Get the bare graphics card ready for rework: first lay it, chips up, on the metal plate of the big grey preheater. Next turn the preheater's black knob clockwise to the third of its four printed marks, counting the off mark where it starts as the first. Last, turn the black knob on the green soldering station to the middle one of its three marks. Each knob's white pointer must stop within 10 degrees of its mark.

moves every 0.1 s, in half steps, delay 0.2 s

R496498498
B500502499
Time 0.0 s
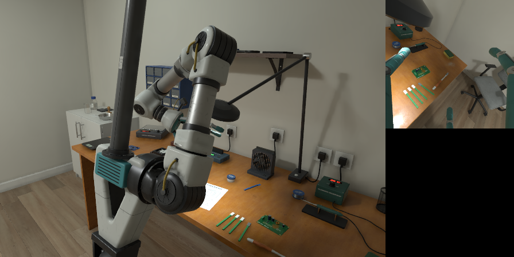C517 R520575453586543474469506405175t500404700i583548700m417548700e514495423

B500506498
B500512495
R494498504 B501518492
B501524490
B501530488
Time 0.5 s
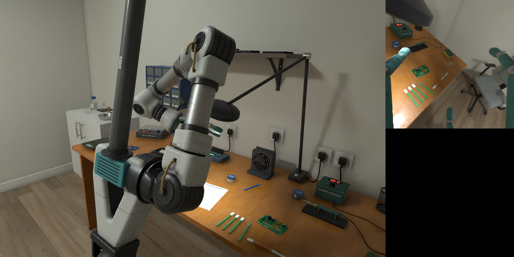C517 R518575454586543473467506406175t500404700i583548700m417548700e511495425

B501536485
B502541483
B502545481
B502549479
B502554477
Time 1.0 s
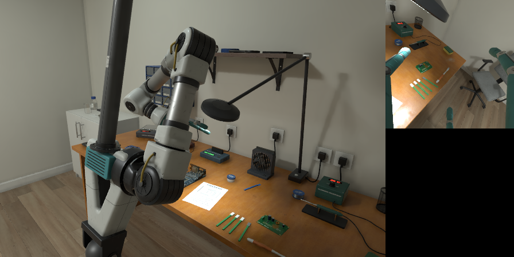C517 R506575463584543468462506408175t500404700i583548700m417548700e497495434

B503559475
B503562473
B503565472
B503568471
B504571470
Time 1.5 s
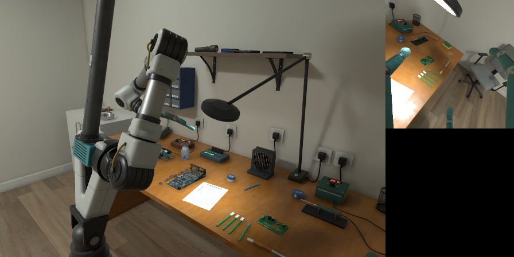C517 R489575476581543461455506411175t500404700i583548700m417548700e480495446

B504573469
B504574469
B503575469
B504575468
B504576468
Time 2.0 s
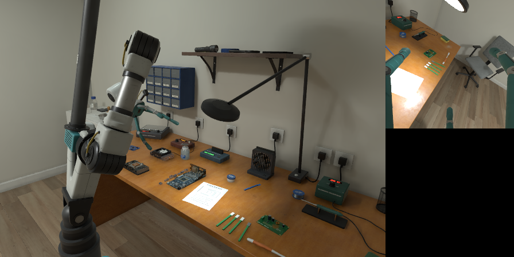C517 R467575498576543451444506417175t500404700i583548700m417548700e453495471

R497498501 B504575468
B504574469
B504572469
B503571470
B503568471
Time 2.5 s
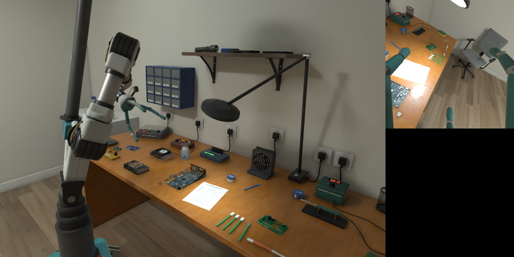C517 R449575522570543443435506425175t500404700i583548700m417548700e432495496

B503565473
B503562474
B503558475
B503554477
B502550479
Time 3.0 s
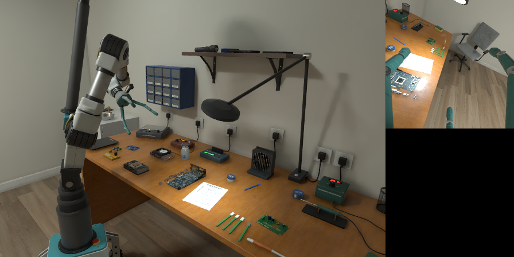C517 R435575543564543436427506432175t500404700i583548700m417548700e416495519

B502545481
B501540483
B501535485
B501529488
B501523490
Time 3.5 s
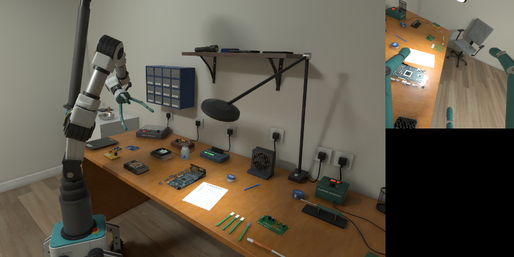C517 R427575559559543432423505437175t500404700i583548700m417548700e406495536

B501518493
B500512495
hold
hold
hold
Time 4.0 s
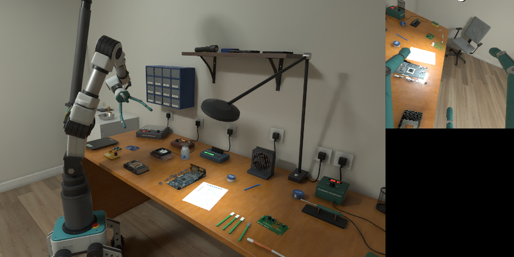C517 R425575565557543430421505439175t500404700i583548700m417548700e403495542

hold
hold
hold
R511508505498496504500t500501500i499500500m501500500
R524520509498490510500t500507500i494497500m506497500
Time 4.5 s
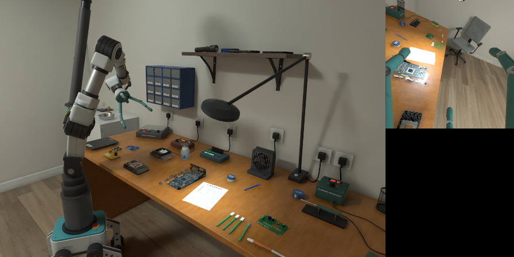C517 R425575564557543430421506439175t500404700i583548700m417548700e403495542

R545536512494484517500t500512500i490494500m510494500
R559546515493478523500t500511500i490494500m510494500
R572556516492474527500t500511500i491494500m509494500
R582564519492470532500t500511500i491494500m509494500e578544484
R586568520491468533500t500511500i491495500m509495500e578546479
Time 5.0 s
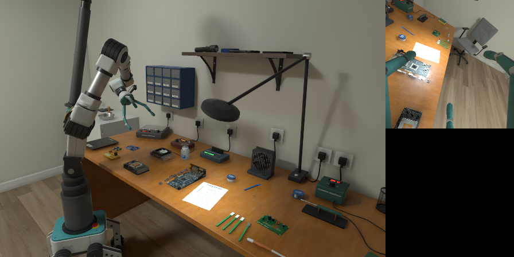C517 R435582567559548435429494430149t500419700i570540700m430540700e413500542

R589568522491468533500t500511500i490495500m510495500e575548476
R589568522491468533500t500511500i490495500m510495500
R590568520491466533500t500511500i490495500m510495500
R590568520491466533500t500511500i490494500m510494500
R590568520491466533500t500511500i490494500m510494500
